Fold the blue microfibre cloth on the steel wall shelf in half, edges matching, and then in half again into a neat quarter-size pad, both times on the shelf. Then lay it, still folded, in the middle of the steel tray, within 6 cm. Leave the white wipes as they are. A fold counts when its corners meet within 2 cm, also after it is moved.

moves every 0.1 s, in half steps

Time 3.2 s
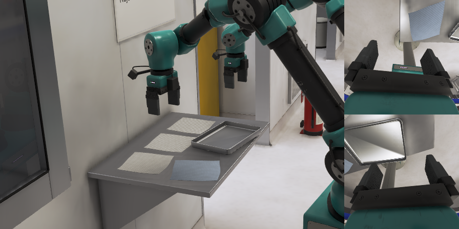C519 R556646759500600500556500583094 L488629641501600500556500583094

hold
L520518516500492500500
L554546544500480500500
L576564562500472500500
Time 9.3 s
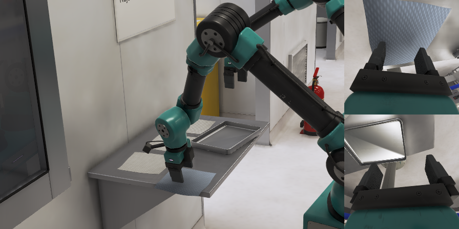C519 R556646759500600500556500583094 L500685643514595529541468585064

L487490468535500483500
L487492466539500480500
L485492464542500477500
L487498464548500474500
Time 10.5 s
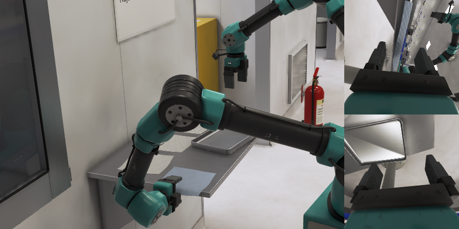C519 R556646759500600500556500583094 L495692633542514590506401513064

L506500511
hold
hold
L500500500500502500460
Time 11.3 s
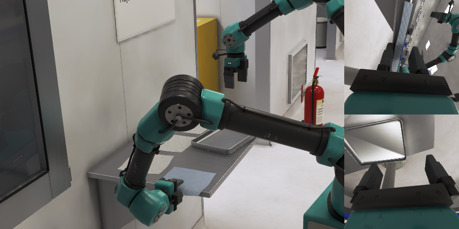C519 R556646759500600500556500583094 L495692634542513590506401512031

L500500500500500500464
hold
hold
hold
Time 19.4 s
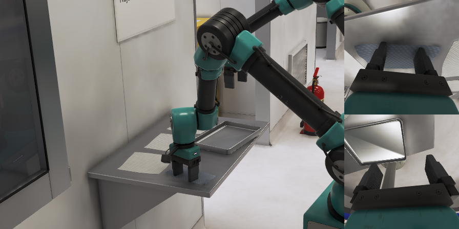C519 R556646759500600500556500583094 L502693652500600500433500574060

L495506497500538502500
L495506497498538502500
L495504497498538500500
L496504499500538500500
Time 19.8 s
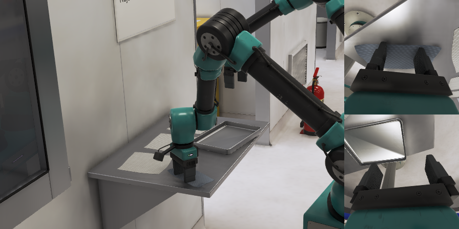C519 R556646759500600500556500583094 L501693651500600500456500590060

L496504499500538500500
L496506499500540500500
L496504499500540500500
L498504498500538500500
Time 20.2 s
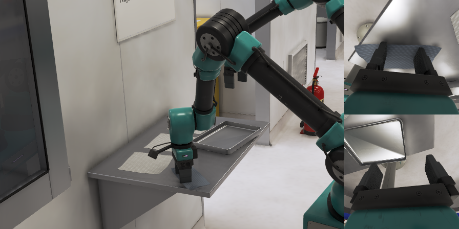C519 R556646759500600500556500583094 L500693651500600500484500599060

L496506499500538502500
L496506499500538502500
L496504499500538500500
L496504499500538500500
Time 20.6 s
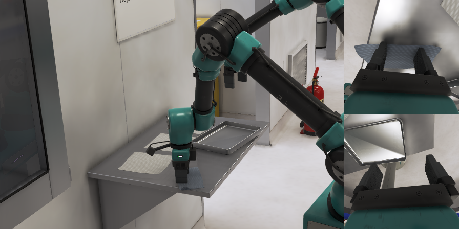C519 R556646759500600500556500583094 L499693651500600500512500599060

L496504499500538500500
L496506499500538500500
L496506499500538502500
L495504497500540502500
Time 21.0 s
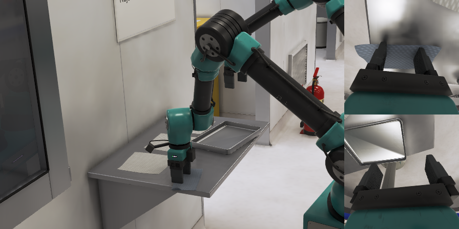C519 R556646759500600500556500583094 L498693651500600500539500592060

L495506497500540500500
L496506499500536500500
L498504500500522500500
hold
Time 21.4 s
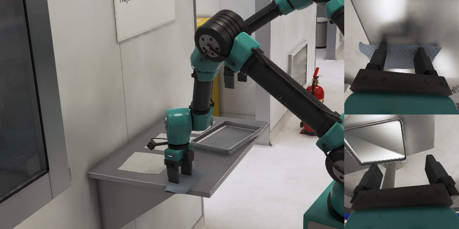C519 R556646759500600500556500583094 L498693650500600500560500580060

hold
hold
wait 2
L498484490514494491504
L494462483529488480500
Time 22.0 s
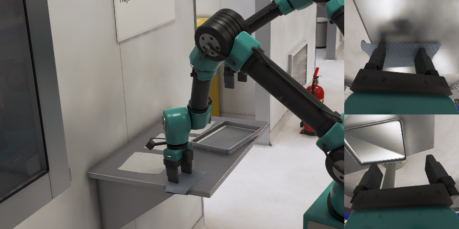C519 R556646759500600500556500583094 L497690649505600507557491582064

L491456477534486477500
L496470472536486476500
L497482464536488478500
L496486460538488478500
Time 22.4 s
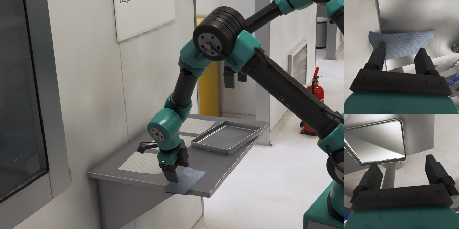C519 R556646759500600500556500583094 L496684642519592535545461580064

L498490458540490476500
L497492454544490477500
L495498456550494474500
L492504459557498470500
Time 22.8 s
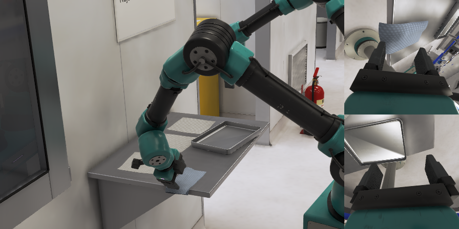C519 R556646759500600500556500583094 L495683633531569565530428563064

L489516466563500469500
L486530470567500468500
L493538485560500472500
L503540504550500476500
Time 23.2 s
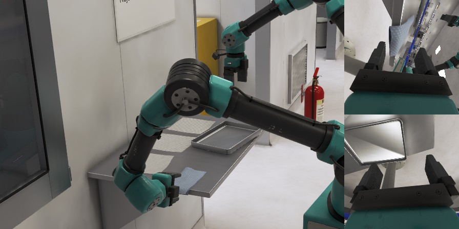C519 R556646759500600500556500583094 L493689629541526587511403523064

L510528520533500483500
L514514528515500493500
L513504524
L506500511
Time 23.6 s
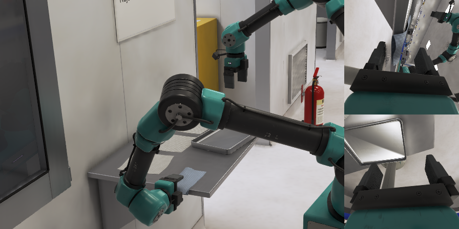C519 R556646759500600500556500583094 L496692634542514589506401512064

L502500502
hold
L500502500500500500460
L500500500500500500460
L500500500500500500460
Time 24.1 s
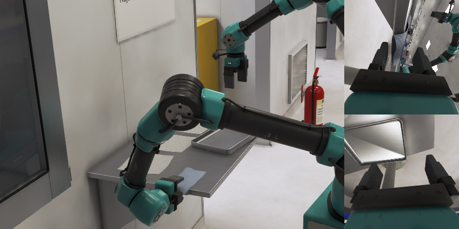C519 R556646759500600500556500583094 L496692634542514589506401512050

L500500500500500500460
L500500500500500500460
L500500500
hold
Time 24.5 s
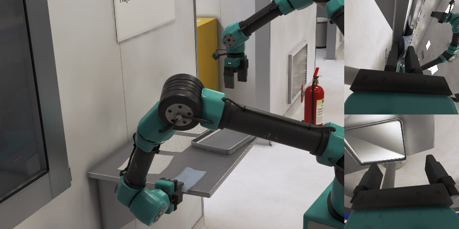C519 R556646759500600500556500583094 L496692634542514590506401512014

hold
hold
hold
hold
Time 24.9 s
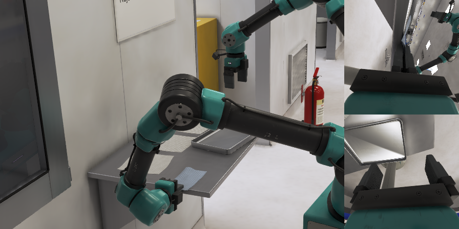C519 R556646759500600500556500583094 L496692634542514589506401512002

L500492500485500507500
L500480500464500515500
L500470502449500522500
L503470505446500525500
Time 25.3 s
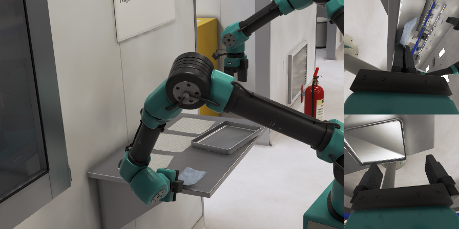C519 R556646759500600500556500583094 L496688634539542582518409539002

L507470513446500527500
L507472517446500525500
L508474519448500525500
L508474521448500525500
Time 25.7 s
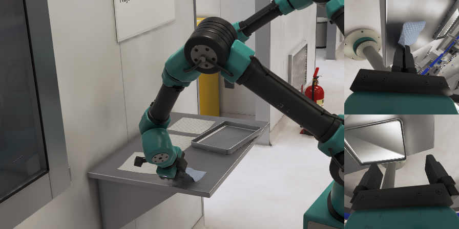C519 R556646759500600500556500583094 L498682637527577558533436569002

L508478521451500522500
L509480523457500521500
L508486521461500518500
L510488520461500518500
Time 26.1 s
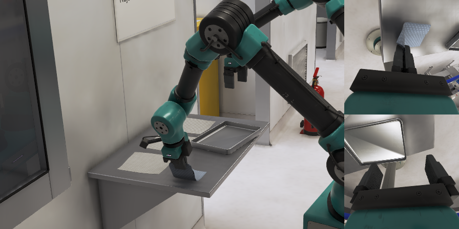C519 R556646759500600500556500583094 L499678642515594530540467585002

L511488522461500518500
L511490524461500520500
L514496530455500521500
L518502537450498524500
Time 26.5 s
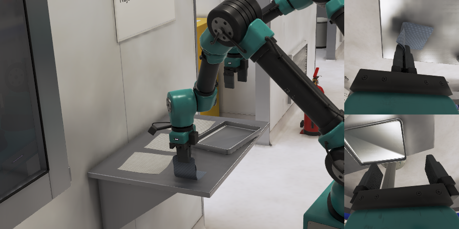C519 R556646759500600500556500583094 L502676648500600498543502590002

L519512545448498525500
L522520549446500525500
L519530541446500525500
L515538534446500527500
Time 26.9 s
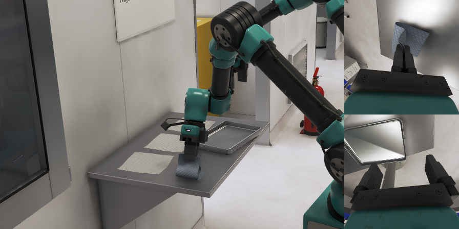C519 R556646759500600500556500583094 L507681657481589459538545581002

L509546525456500523500
L507550517468500515500
L504536509481500508500
hold
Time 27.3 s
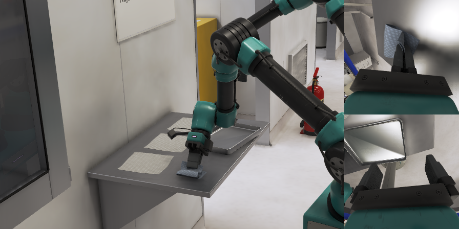C519 R556646759500600500556500583094 L508689661472576441532565569002

hold
L500500498
hold
hold
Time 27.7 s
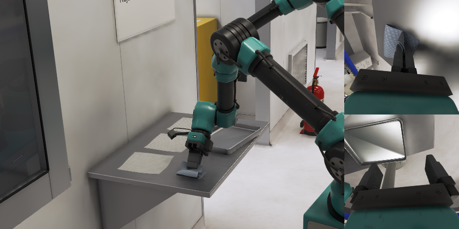C519 R556646759500600500556500583094 L508689660472576442533565569002

L500498500502500500514
L501496504
L505494515
L512492528500500498540
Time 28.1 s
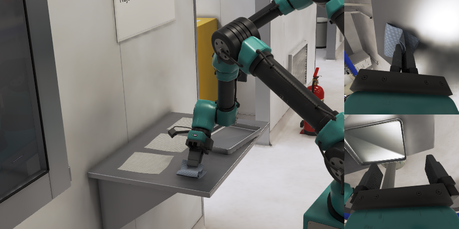C519 R556646759500600500556500583094 L509688663473577442533564570010

L517482533505500497540
L517472531515500493535
L507462515532496485500
L497460496549492478500
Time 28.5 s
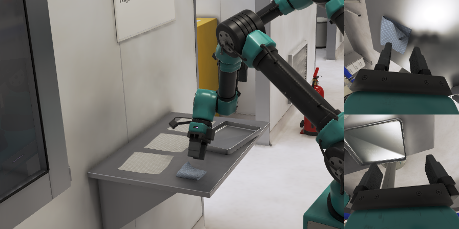C519 R556646759500600500556500583094 L511682667480588456536548580046

L493460485554488477500
L494464481551482479500
L497470474542470487500
L500472469535456491500
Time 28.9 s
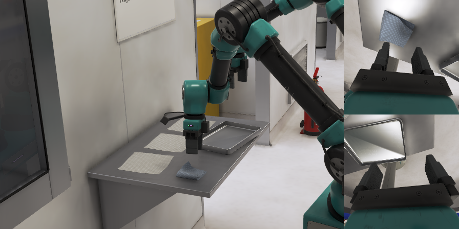C519 R556646759500600500556500583094 L510674663496599488523513596050

L505476464527442494500
L509480462520436498500
L505490476510460500500
L502496491504486499500
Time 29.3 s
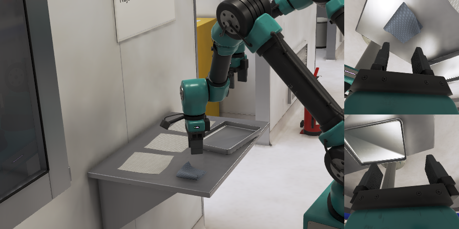C519 R556646759500600500556500583094 L511671657500600500488500599050

hold
hold
L471532489498504500500
L447564480498508500500
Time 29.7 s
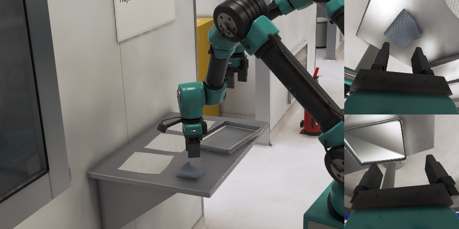C519 R556646759500600500556500583094 L507676655500600500490500599050

L460570486500506500500
L483558497500504502500
L495544507
L501532514
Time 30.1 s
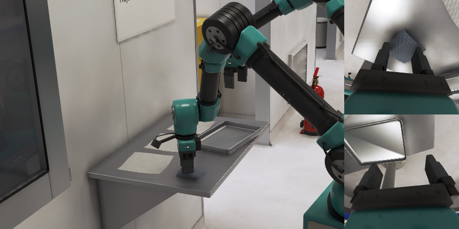C519 R556646759500600500556500583094 L504687655500600500492500600050

L504522520500500500500
L504518522
L504518518
L502520512
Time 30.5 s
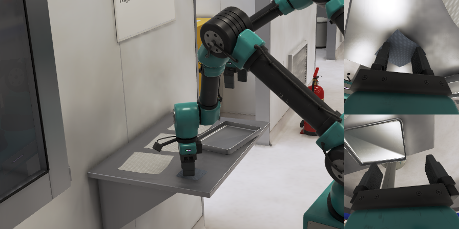C519 R556646759500600500556500583094 L504692659500600499492501600050

L501514506
hold
hold
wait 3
L500504500
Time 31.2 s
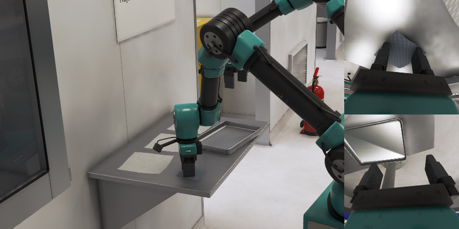C519 R556646759500600500556500583094 L504692659500600499493501600050

L500504498502502500500
L499504494502516500500
L496504489502532502500
L493504485502538502500
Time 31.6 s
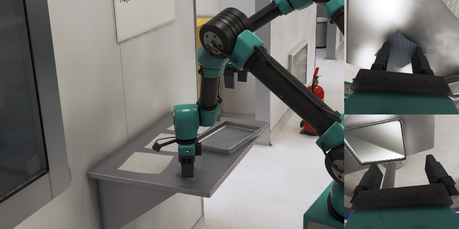C519 R556646759500600500556500583094 L504692658500600500508500600049

L494504483500538502500
L494504483500540500500
L493504483502540500500
L493504483502538502500
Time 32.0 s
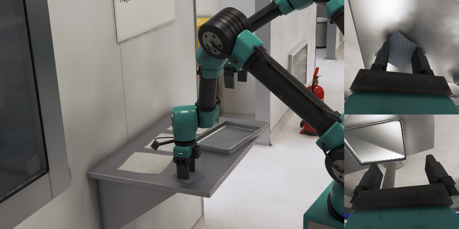C519 R556646759500600500556500583094 L503692654500600500537500593049

L494504483500538502500
L494504483500540500500
L494504483502540500500
L494504483502540500500
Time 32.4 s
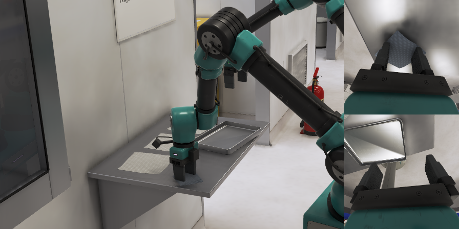C519 R556646759500600500556500583094 L502692651499600500562500578049

L493504483500540500500
L493504485500538500500
L495504485502540500500
L494504483502540500500
